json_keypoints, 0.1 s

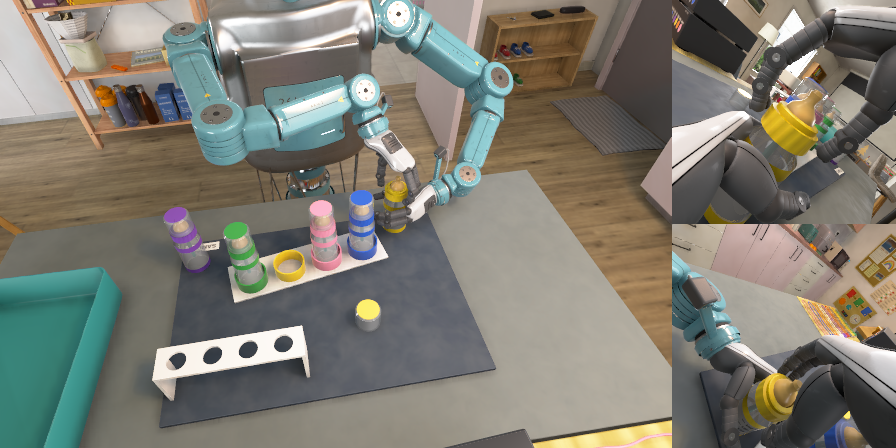R 424 139 125, 0 1 -100, 91 42 0, 61, tips 7 8 123, 23 83 125, 4 85 125. L 408 100 68, -43 -89 -16, -90 44 0, 42, tips 15 -14 123, 19 -75 125, 5 -67 123. Base. Camera 1061 -136 734, -68 14 -72, 25 97 -5
{"right": {"points": [423.9, 138.5, 245.4, 387.1, 122.0, 125.3, 460.8, 156.4, 125.5], "thumb": [6.8, 7.9, 123.4], "index": [23.0, 83.3, 125.3], "middle": [4.2, 85.2, 125.4]}, "left": {"points": [459.8, 206.0, 87.2, 380.0, 113.1, 68.5, 435.6, 85.9, 68.4], "thumb": [14.7, -14.3, 123.2], "index": [19.4, -75.1, 124.7], "middle": [4.9, -67.4, 122.7]}, "base": [0.0, 0.0, 0.000]}

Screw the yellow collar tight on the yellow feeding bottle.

{"right": {"points": [423.8, 138.6, 245.4, 386.2, 121.8, 125.3, 461.3, 156.8, 125.5], "thumb": [14.1, 8.1, 124.4], "index": [21.3, 85.5, 125.2], "middle": [4.2, 86.3, 125.4]}, "left": {"points": [459.7, 205.6, 87.6, 366.1, 119.3, 69.0, 449.5, 78.7, 69.1], "thumb": [15.2, -1.1, 124.6], "index": [21.0, -88.8, 125.6], "middle": [4.0, -86.4, 125.3]}}
